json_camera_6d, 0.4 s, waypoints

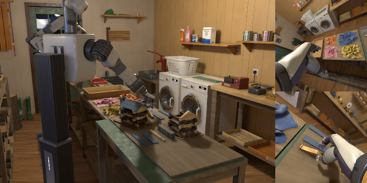R 96 126 2022, 0 97 24, 92 -9 38, 31, tips 15 24 125, 23 70 125, 6 70 126, -10 40 66, -21 39 59. L -452 -405 2028, 0 97 23, -58 19 -79, 96, tips 15 12 123, 21 -106 124, 4 -106 125, -13 -107 122, -28 -104 102. Base. Camera 685, 0 -97 -23
{"right": {"position": [0.096, 0.126, 2.022], "rotation": [-0.390, -0.218, 0.895, 0.921, -0.090, 0.379], "gripper": 0.031, "thumb": [0.015, 0.024, 0.125], "index": [0.023, 0.070, 0.125], "middle": [0.006, 0.070, 0.126], "ring": [-0.010, 0.040, 0.066], "little": [-0.021, 0.039, 0.059]}, "left": {"position": [-0.452, -0.405, 2.028], "rotation": [0.817, 0.130, -0.562, -0.576, 0.190, -0.795], "gripper": 0.096, "thumb": [0.015, 0.012, 0.123], "index": [0.021, -0.106, 0.124], "middle": [0.004, -0.106, 0.125], "ring": [-0.013, -0.107, 0.122], "little": [-0.028, -0.104, 0.102]}, "base": [0.000, 0.000, 0.000]}

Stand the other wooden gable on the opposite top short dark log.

{"right": {"position": [0.094, 0.165, 2.031], "rotation": [-0.389, -0.217, 0.895, 0.921, -0.090, 0.379], "gripper": 0.031, "thumb": [0.015, 0.024, 0.125], "index": [0.023, 0.070, 0.125], "middle": [0.006, 0.070, 0.126], "ring": [-0.010, 0.040, 0.066], "little": [-0.021, 0.039, 0.059]}, "left": {"position": [-0.452, -0.405, 2.029], "rotation": [0.817, 0.130, -0.561, -0.576, 0.191, -0.795], "gripper": 0.096, "thumb": [0.015, 0.012, 0.123], "index": [0.021, -0.106, 0.124], "middle": [0.004, -0.106, 0.125], "ring": [-0.013, -0.107, 0.122], "little": [-0.028, -0.104, 0.102]}, "base": [0.000, 0.000, 0.000]}
